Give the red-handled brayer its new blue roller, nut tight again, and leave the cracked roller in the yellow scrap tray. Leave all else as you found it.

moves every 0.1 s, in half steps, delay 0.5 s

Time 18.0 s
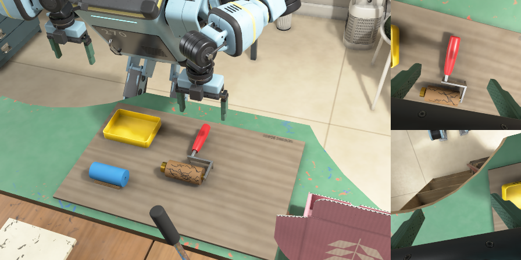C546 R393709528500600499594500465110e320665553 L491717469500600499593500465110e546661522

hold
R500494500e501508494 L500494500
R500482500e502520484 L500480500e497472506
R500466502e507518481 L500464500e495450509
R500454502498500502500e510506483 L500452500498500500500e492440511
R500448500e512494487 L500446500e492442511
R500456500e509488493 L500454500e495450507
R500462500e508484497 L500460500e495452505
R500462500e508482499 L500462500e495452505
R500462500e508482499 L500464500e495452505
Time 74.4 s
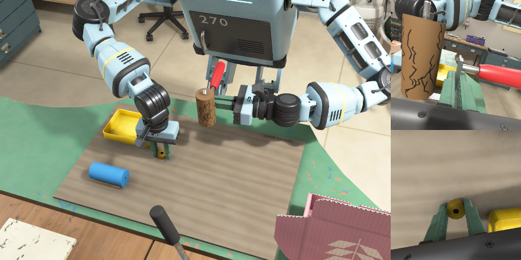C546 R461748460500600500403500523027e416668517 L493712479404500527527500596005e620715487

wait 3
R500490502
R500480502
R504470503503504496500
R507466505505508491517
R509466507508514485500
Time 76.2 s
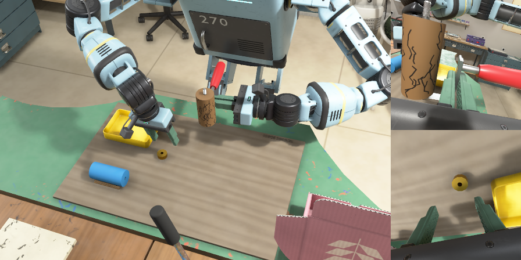C546 R465735464526596511413518547061e409667522 L493712479404500527527500596005e620715487

R515472510513522476500
R513474510513522476500
R513474508513524476500
R513472508515524476500
R513472510516522474500
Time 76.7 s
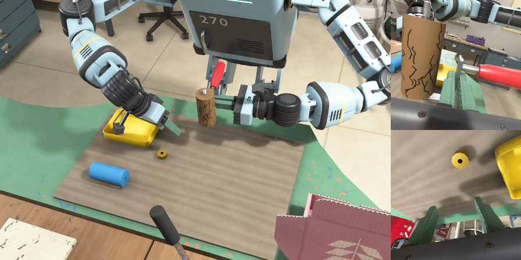C546 R469728467550585515432528568061e404670526 L493712479404500527527500596005e620715487

R513474510513522476500
R511472508513524476500
R511472506513524476500
R511472506513522476500
R514474504513522476500
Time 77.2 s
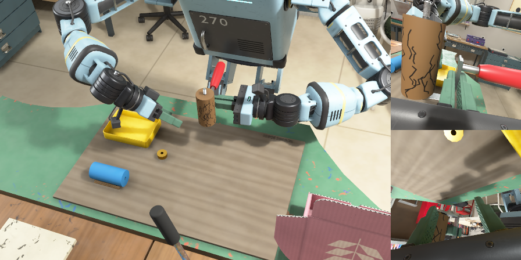C546 R473720469571569512456530585061e398674532 L493712479404500527527500596005e620715487

R512478502513524476500
R514482498513524476500
R515484494513522476500e492516517
R515488492513522476500
R517490490513522476500
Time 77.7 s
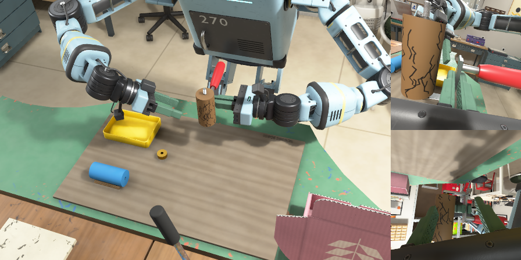C546 R476712471587550502483525595061e392679539 L493712479404500527527500596005e620715487

R515490492513522478500
R511490493511520479500
R509492495508514485500
R506496497505508491500
hold
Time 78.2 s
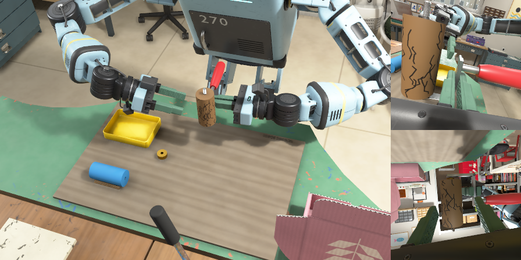C546 R480707470595529487509513599061e389684545 L493712479404500527527500596005e620715487

hold
R500498500
hold
R502500500
R506500499500502498500
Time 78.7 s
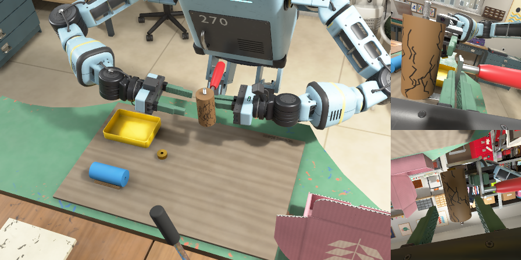C546 R483705469596515474526500597061e388689548 L493712479404500527527500596005e620715487

R514502500
R525502497502500498500
R533504494503500496500
R538506491
R540506491
R534504490
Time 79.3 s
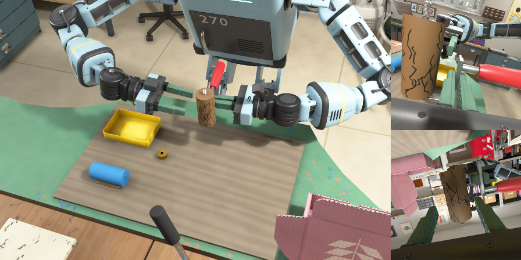C546 R484705468595514474527500596061e388690548 L493712479404500527527500596005e620715487

R527504494
R517502496
R508500497
hold
hold
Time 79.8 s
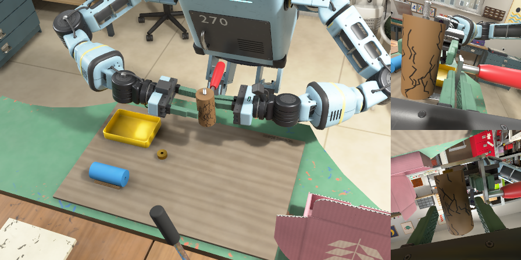C546 R493706467596512474527498596061e392692542 L493712479404500527527500596005e620715487

R500500500500500500460
R500500500500500500460
R500500502500500500460
R500500502500500500460
R500500502500500500490
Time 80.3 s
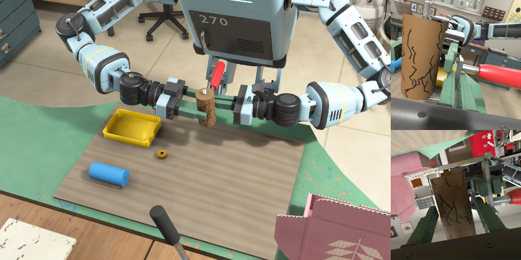C546 R497706465596513474527498596061e394692539 L493712479404500527527500596005e620715487

R502500500500500500490
R502500500500500500490
hold
hold
hold
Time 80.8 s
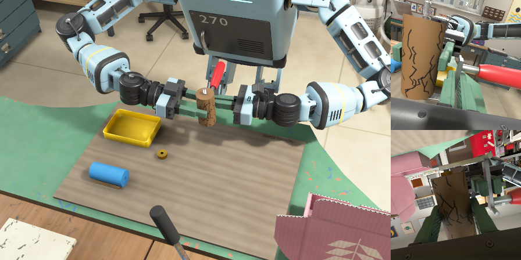C546 R497706465596513473527499596047e394692539 L493712479404500527527500596005e620715487

hold
R500494502
R500486502
R500470500
R498454500
R498440500
R498430500
R498424500
R498424500
R496426499
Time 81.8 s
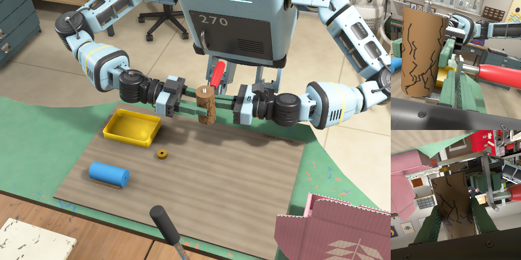C546 R497703466596513473527499596047e394690539 L493712479404500527527501596005e620715487

R494432499502500500500
R488450502503502506500
R481476506504502515500
R472506510505500521500
R464530513508500527500
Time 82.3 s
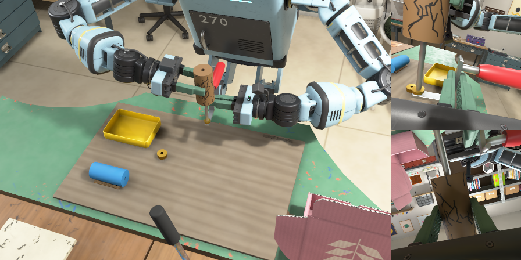C546 R496685465596513474527499596047e392677538 L493712479404500527527501596005e620715487

R458542515510500532500
R458546515512500534500
R456548514511500536500
R455548516509502536500
R455548516510502534500
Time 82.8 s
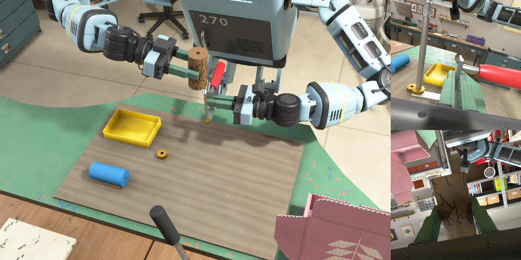C546 R492676467594524474528498596047e391664541 L493712479404500526526500596005e620715488

R455546516512500534500
R455546516512500534500
R455546516511500536500
R453546516511500536500
R453544516510502534500
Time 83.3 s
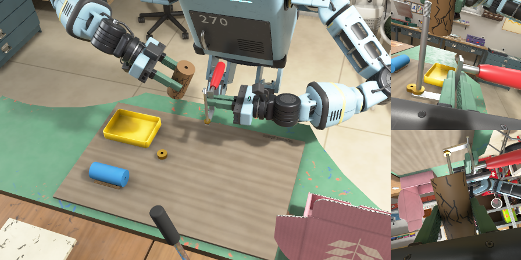C546 R480689471581554477529498596047e390651546 L493712479404500527527500596005e620715488

R453544516510502534500
R453546518511500536500e515484490
R453544518512500534500e514492488
R453544518512500534500e514494486
R451542518511502536500e512498485
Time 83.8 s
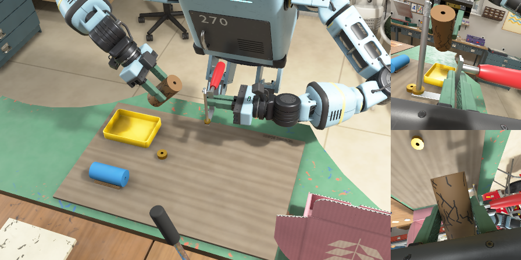C546 R467702475558580483530498595047e394641547 L493712479404500527527500596005e620715488

R451542518512502534500e511506481
R453542516510500534500e509510481
R453540516510500534500e515504478
R455538518510500532500e515506478
R460530515508502529500e511512479
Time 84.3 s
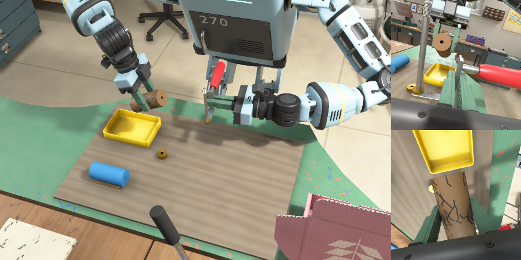C546 R454715479529595492532499595047e397637545 L493712479404500527527500596005e620716487

R470524510507502521500
R483514506504500513500
R492504503
hold
hold
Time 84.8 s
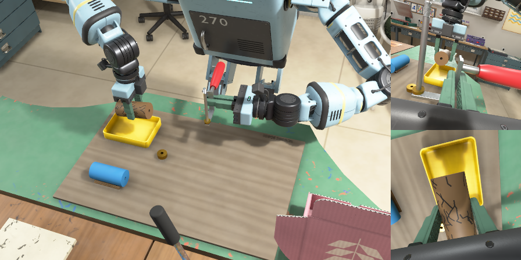C546 R441726484497600501533500594047e400638540 L493712479404500527527500596005e620715487

hold
R502506500
R500516500
R500530502e495524491
R500538502500500502500e489538490
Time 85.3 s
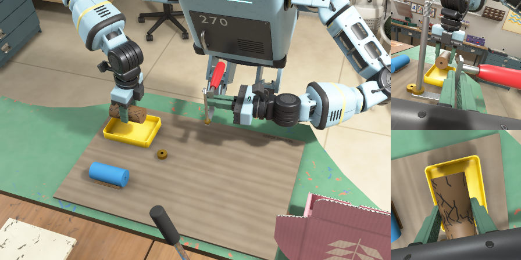C546 R436730485486599504533500594047e402639537 L493712479404500527527500596005e620715487

R498542500e491540489
R498540500e498532488
R500532500e497526492
R502524502e495522495
R500514502e496522497
R500508500500500500514e494516501
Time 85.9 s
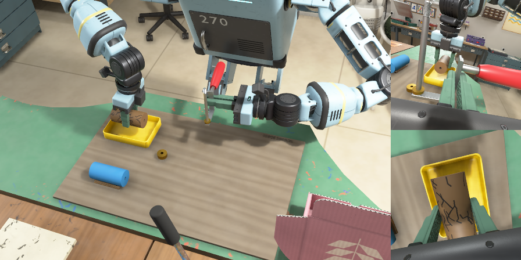C546 R436736486486599504533501594047e401645536 L493712479404500527527500596005e620715487

R498506500
hold
hold
hold
hold
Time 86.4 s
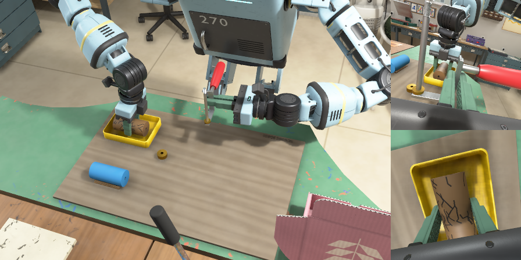C546 R436744486486599504533501594047e399652534 L493712479404500527527500596005e620716487

R502488500
R502474500
R500456500
R500442498
R496438485
R492448469
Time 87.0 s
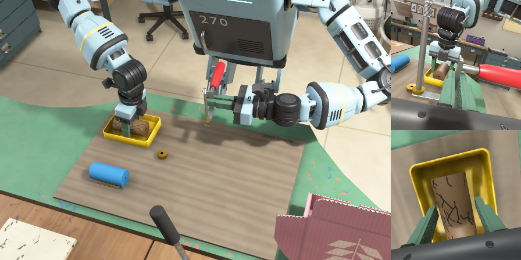C546 R436745485486599504533501594061e399653534 L493712479404500527527500596005e620716487

R485468446
R480484425500500498500
R477498412
R476502406e545520449
R476504404e553526447
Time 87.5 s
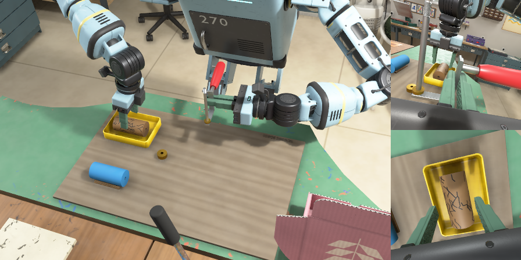C546 R436732484485599504533501594061e398647537 L493712479404500527527500596005e620715487

R474502406
R475502412
R480504423
R485504444
R491502464
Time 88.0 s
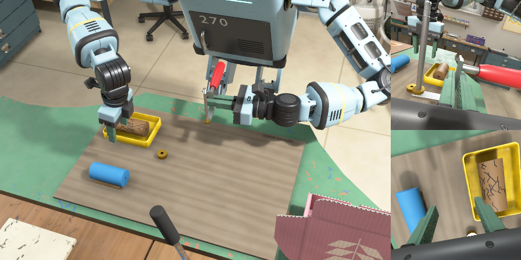C546 R430728463486599505533500594061e406650528 L493712479404500527527500596005e620716487

R494502481
hold
hold
hold
R502506500
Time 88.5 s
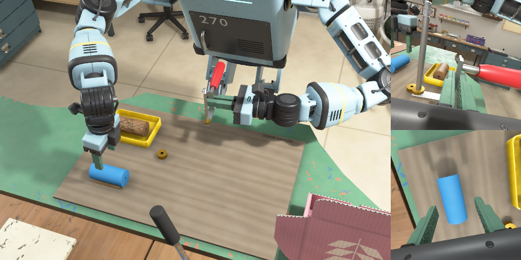C546 R425729441487599505533500594061e422661514 L493712479404500527527500596005e620716487

R506516503
R507532505
R505544505
R504550503
R502552502
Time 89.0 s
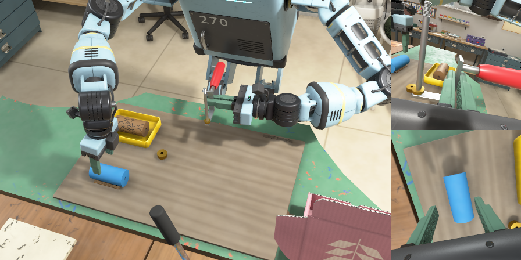C546 R424729439486599504533500594061e425663513 L493712479404500527527500596005e620716487

R500544500
R500532500
R500520498
R502512500
hold
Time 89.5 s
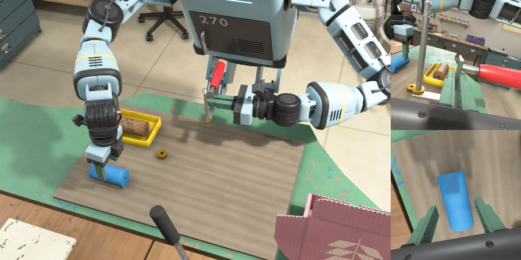C546 R426738440486599504533500594061e425668513 L493712479404500527527500596005e620716487

hold
hold
R500500500500500500460
R500500500500500500460
R500500500500500500460
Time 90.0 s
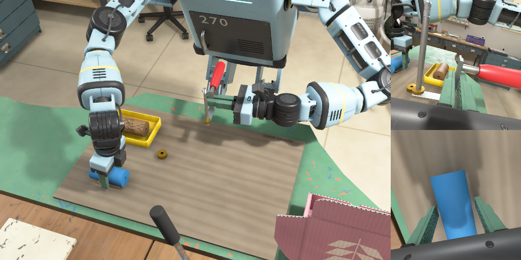C546 R426747440486599504533500594061e426673512 L493712479404500527527500596005e620716487

R500500500500500500490
R500500500500500500490
R500500500500500500490
hold
hold
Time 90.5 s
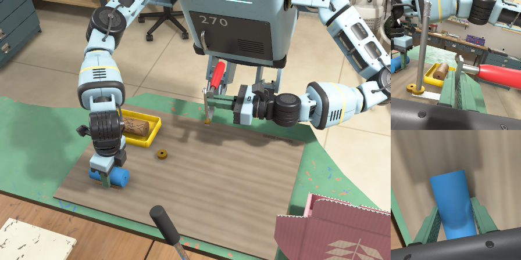C546 R426747440486599504533501594048e426673512 L493712479404500527527500596005e620716487

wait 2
R500492500
R502480500
R508460501499500496500
R517448506497500490500
R529440510494500481500
R543438514492500473500
R550436517490500468500
R556434518488498466500
R558434518489498464500
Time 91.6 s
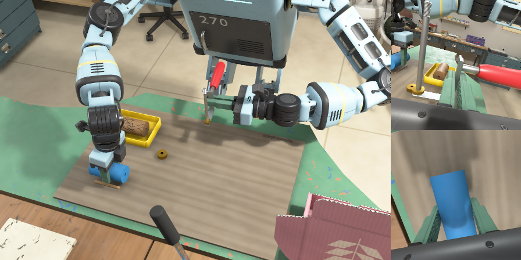C546 R427741440488599504533500594047e425670513 L493712479404500527527500596005e620716487

R558434520489498464500
R556434520489498464500
R556434518489498464500e468488530
R556434518489498464500
R556432518489498464500
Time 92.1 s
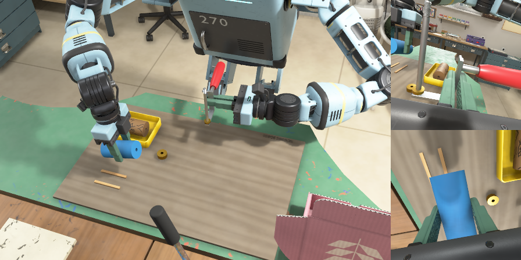C546 R440723444515599495532500595047e412660521 L493712479404500527527500596005e620716487

R556432520491498464500
R554432519491498464500
R554432517489498464500
R554432517489500464500
R554430519489500464500
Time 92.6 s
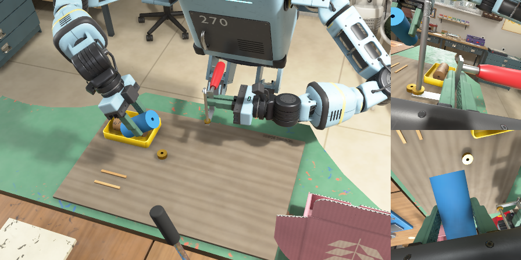C546 R456705450547587485530500595047e402656530 L493712479404500527527500596005e620716487

R552430521488498466500
R554440521488498466500
R554450519489498464500
R556466521489498464500 L500500500
R556480521488498466500
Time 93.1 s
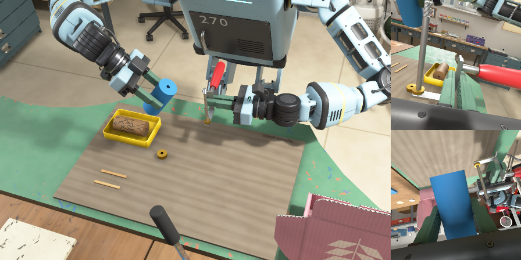C546 R471686455573565478529499596047e396659536 L493712479404500527527500596005e620716487

R556492521488498468500
R552498521490498470500
R538506517493498477500
R523510511496500483500
R511512506497500492500
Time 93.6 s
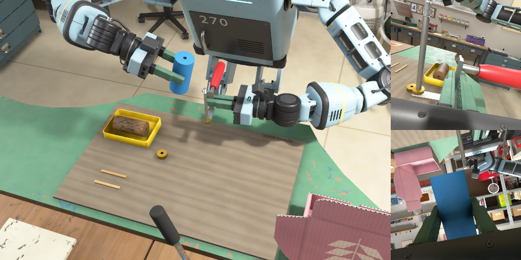C546 R486673461590535474527500596047e393666538 L493712479404500527527500596005e620716487

R504510503
hold
hold
hold
R500500498
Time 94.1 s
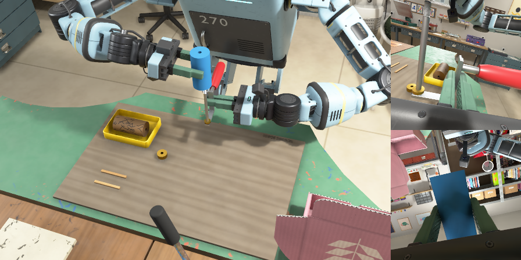C546 R496674466596513473527501596047e393679538 L493712479404500527527500596005e620716487

R502504498502500500500
R502508498
R500510498
R500510500
R500506500
R502506500
hold
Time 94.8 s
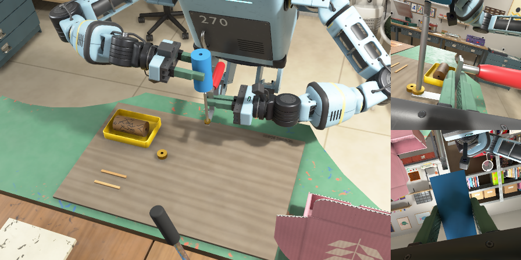C546 R497675466596513474526500596047e393681538 L493712479404500527527500596005e620716487

hold
hold
R500498502
R500492502
hold
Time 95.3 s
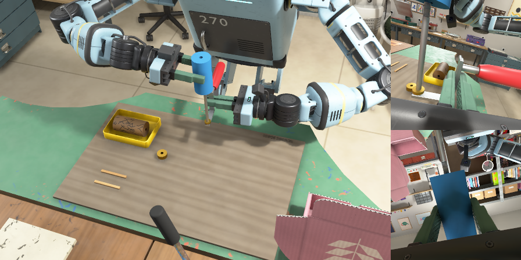C546 R497677465596512474527501596047e393682538 L493713479404500526526500596005e620716487

R498498502
R498502500
R498504500
R500506500
R500506500
hold
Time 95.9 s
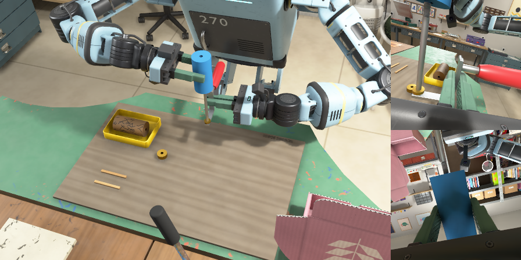C546 R497676465596513474526500596047e393681538 L493712479404500527527501596005e620715487

hold
R500498500
R500492500
R504494501
R506496499
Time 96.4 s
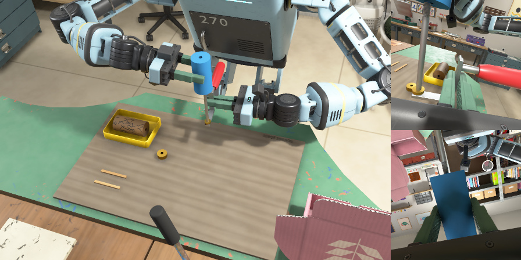C546 R496677465596512474526500596047e393682538 L493713479404500527527499596005e620716487

R504500499
R502504500
R500506502
R500506500
hold
hold
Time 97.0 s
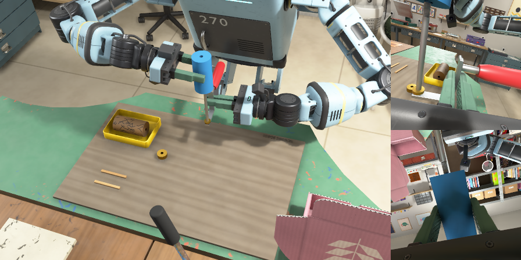C546 R497676465596513474526500596047e394681537 L493712479404500527527500596005e620716487

hold
R501504508494500501500
R504510515490500503500
R503520510
R503528504
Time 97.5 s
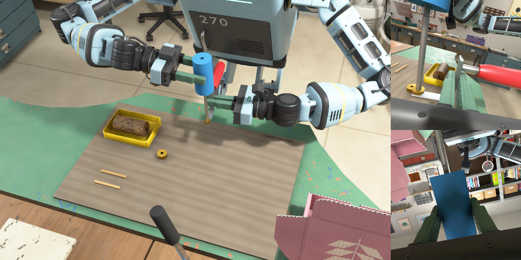C546 R497677465596513474526500596047e394682537 L493712479404500527527500596005e620716487

R501524496506498497500
R499512492511498495500
R499504494508500497500
hold
hold
